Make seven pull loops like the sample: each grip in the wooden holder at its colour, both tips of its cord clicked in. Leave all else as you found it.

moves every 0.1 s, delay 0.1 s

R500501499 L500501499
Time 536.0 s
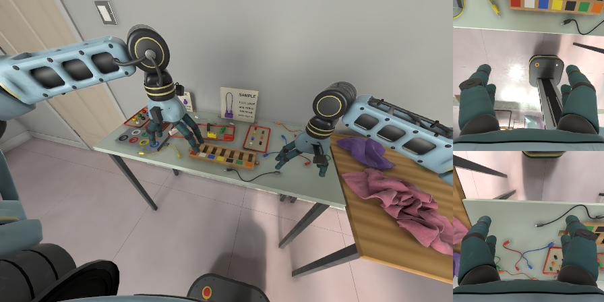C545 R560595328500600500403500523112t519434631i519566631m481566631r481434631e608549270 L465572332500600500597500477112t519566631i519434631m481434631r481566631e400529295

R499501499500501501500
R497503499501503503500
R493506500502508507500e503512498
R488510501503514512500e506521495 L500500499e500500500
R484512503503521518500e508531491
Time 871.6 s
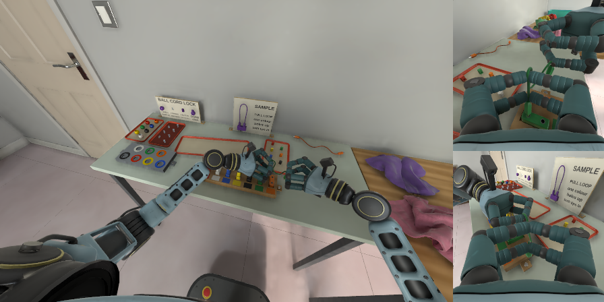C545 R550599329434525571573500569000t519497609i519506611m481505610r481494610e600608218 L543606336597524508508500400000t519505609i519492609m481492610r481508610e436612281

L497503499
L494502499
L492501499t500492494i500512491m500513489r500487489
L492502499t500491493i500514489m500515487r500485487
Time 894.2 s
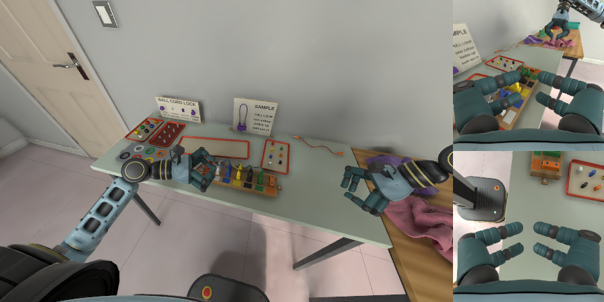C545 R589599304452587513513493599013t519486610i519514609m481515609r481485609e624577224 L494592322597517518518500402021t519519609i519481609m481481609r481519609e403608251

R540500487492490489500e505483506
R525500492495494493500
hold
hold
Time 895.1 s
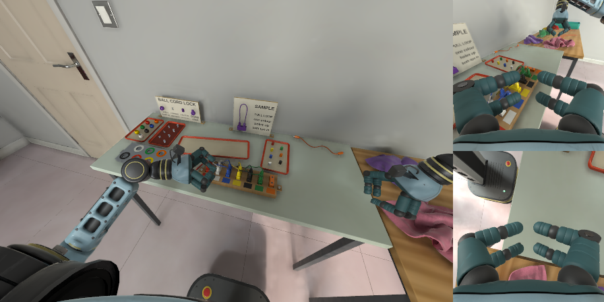C545 R602599300462593501502500600013t519486610i519514609m481515609r481485609e625571226 L494592322597517518518500402021t519519609i519481609m481481609r481519609e403608251

B530498500
B542497500
B551497500
B556497501
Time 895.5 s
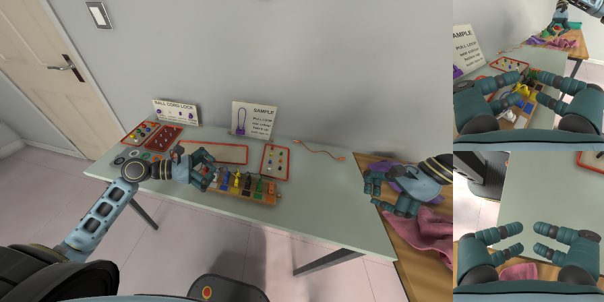C545 R606598305462593501501500600013t519486610i519514609m481515609r481485609e630571232 L498591327597517518518500402021t519519609i519481609m481481609r481519609e408607256

B557497501
B556497501
B553497500
B546497500
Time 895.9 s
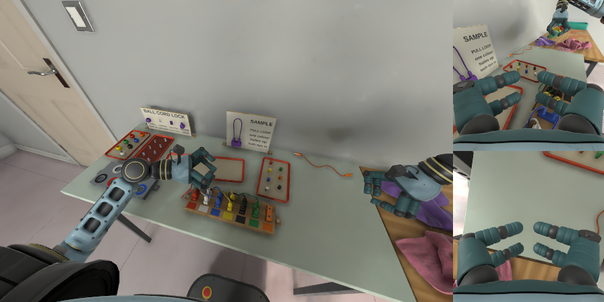C545 R601600302462593500501500600013t519486610i519514609m481515609r481485609e624572229 L492592325597517518518500402021t519519609i519481609m481481609r481519609e402608253

B536498500
B524499500
B512500500
hold
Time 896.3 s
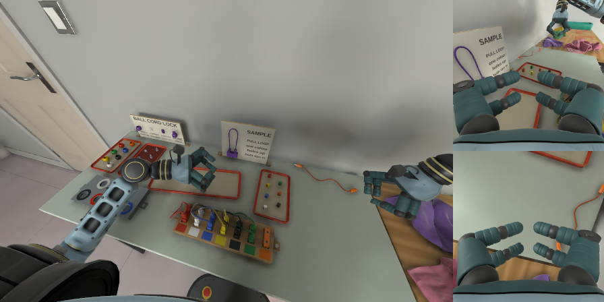C546 R604597302462593501503500600013t519486610i519514609m481515609r481485609e626569228 L496590326597517517517500401021t519519609i519481609m481481609r481519609e404605255

hold
hold
R500501500
hold
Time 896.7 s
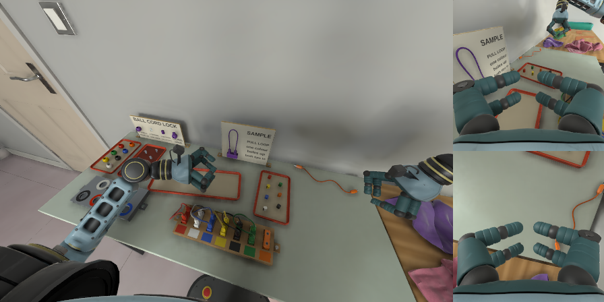C545 R604597301462593501503500600013t519486610i519514609m481515609r481485609e627569228 L496590325597517517517500401021t519519609i519481609m481481609r481519609e405606255

hold
R502503508
R506506519e496505520
R510512534e492508533
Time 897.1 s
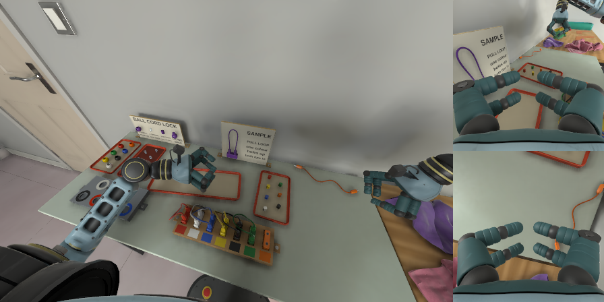C546 R602601300462593501502500600013t519486610i519514609m481515609r481485609e624574227 L493594323597517518518500402021t519519609i519481609m481481609r481519609e403610252

R513518543e488509541
R513530543e486511540
R511539538
R508541528
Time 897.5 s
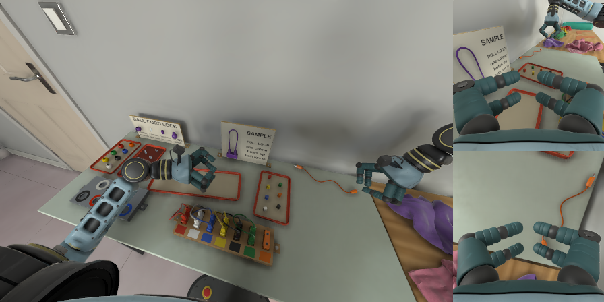C546 R606607313462592500502501600013t519486609i519514609m481515609r481485609e621577239 L493594323597517518518500402021t519519609i519481609m481481609r481519609e403610252

R506535519
R503523511
hold
hold
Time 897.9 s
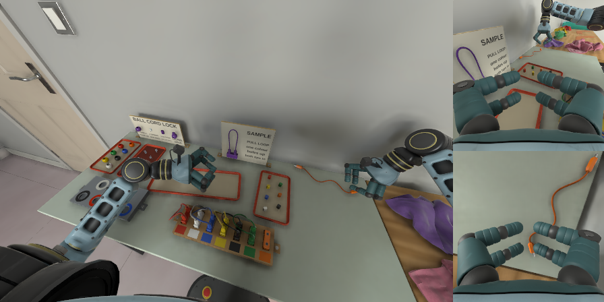C546 R608618321462592500502501600013t519486609i519514609m481515609r481485609e617580246 L493594323597517518518500402021t519519609i519481609m481481609r481519609e403610252

hold
hold
R500509499
R500517500
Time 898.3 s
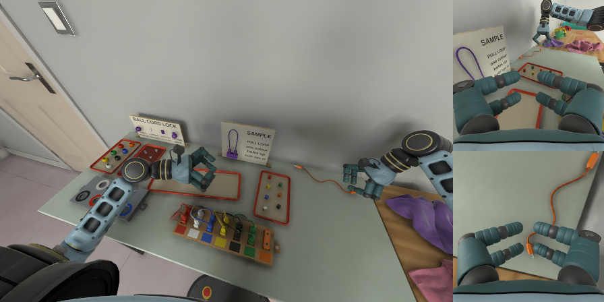C546 R608619321462593501502500600013t519486609i519514609m481515609r481485609e617581246 L493594323597517518518500402021t519519609i519481609m481481609r481519609e403610252

R500525500
R500526500
R500522500
R500516499
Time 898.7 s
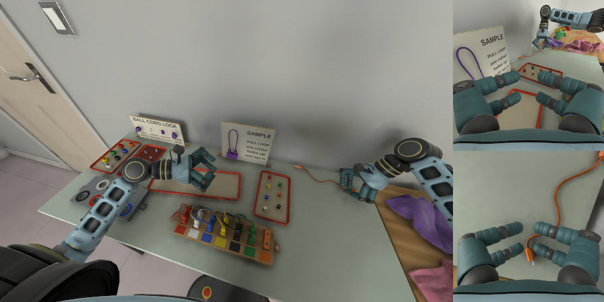C546 R608626321462593500502500600013t519486610i519514609m481515609r481485609e616582246 L493594323597517518518500402021t519519609i519481609m481481609r481519609e403610252

R500509499
R500505499
hold
Rr500500501
hold
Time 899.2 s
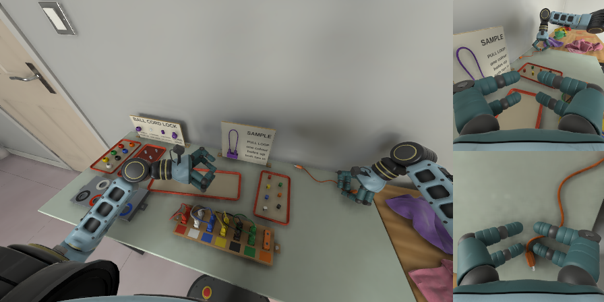C546 R609629322463593501502500600013t519486609i519514609m481515608r481485608e616584246 L493594323597517518518500402021t519519609i519481609m481481609r481519609e403610252

Rm500500501
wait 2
Rt500505500i500495500m500496501r500504501
hold
Rt500505500i500495500m500496501r500504501
Rt500505500i500495500m500496501r500504501
Rt500505500i500495500m500496501r500504501
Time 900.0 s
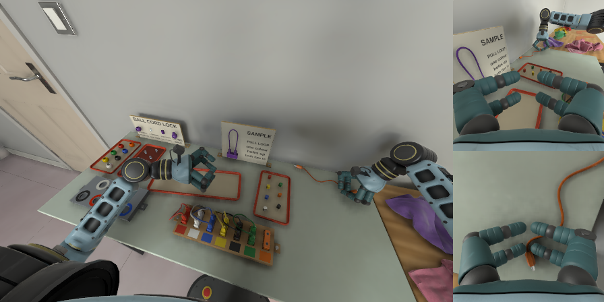C546 R609629322463593501502500600004t519490610i519510609m481511608r481489608e616584246 L493594323597517518518500402021t519519609i519481609m481481609r481519609e403610252

Rt500505500i500495500m500496501r500504501
R499500499t500506500i500495500m500496501r500504501
R499495499t500506499i500494499m500495500r500505500
R499487500i500493498m500495500r500505500
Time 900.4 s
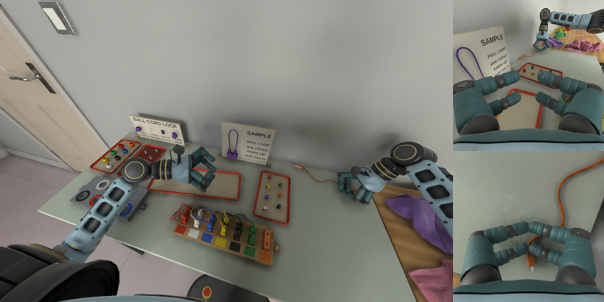C546 R609629322463593501502500600000t519495611i519507611m481507609r481493609e616584246 L493594323597517518518500402021t519519609i519481609m481481609r481519609e403610252

R500475500501502500500m500494499r500506499
R498464501502504501500t500504496i500495495m500496497r500503497
R495454502503507502500t500509492i500488489m500490491r500510491
R487451506504510503500t500513488i500482482m500484484r500517484
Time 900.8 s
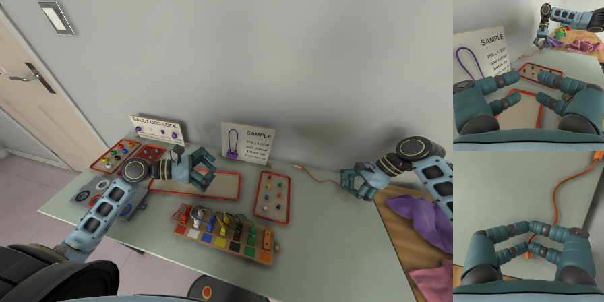C546 R608622322463593502504499600000t519496612i519507612m481507612r481493612e617582246 L493594323597517518518500402021t519519609i519481609m481481609r481519609e403610252

R476451512504512503500t500515485i500478477m500480479r500520479
R465455516504513504500t500515486
R458459520504513504500
R454461521505513505500
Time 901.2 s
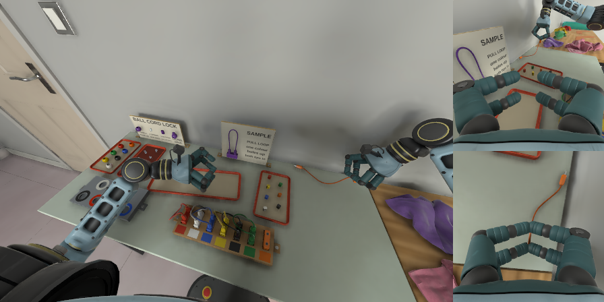C546 R602606325461591511516495599000t519497610i519506611m481505610r481494610e618579247 L493594323597517518518500402021t519519609i519481609m481481609r481519609e403610252

R453462522505513505500
R452462522505513506500
R452462522505513506500
R454462521505513507500
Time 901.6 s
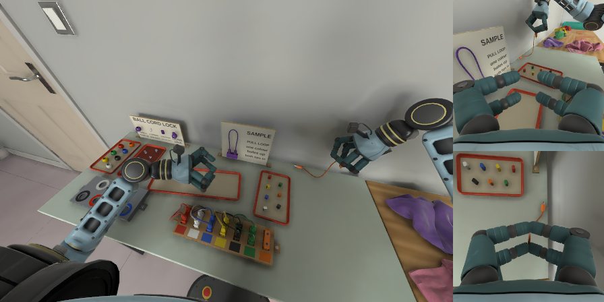C546 R587593333459589522531491595000t519497610i519506611m481505610r481494610e615579253 L493594323597517518518500402021t519519609i519481609m481481609r481519609e403610252

R457461520505513507500
R465459516504512507500e490489520
R476458511504510506500
R488458506504509506500
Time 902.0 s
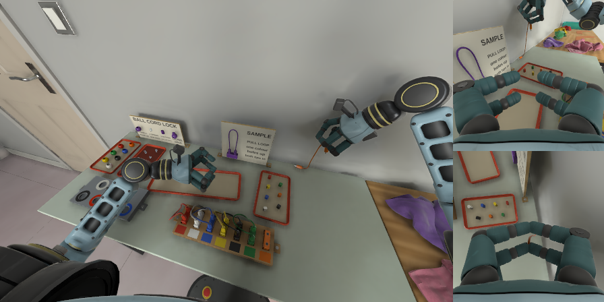C546 R573580340457584532545489589000t519497610i519506611m481505610r481494610e610577261 L493594323597517518518500402021t519519609i519481609m481481609r481519609e403610252

R495459502503508505500
R498461500503508505500
R496462499503507505500
R491464498503507505500
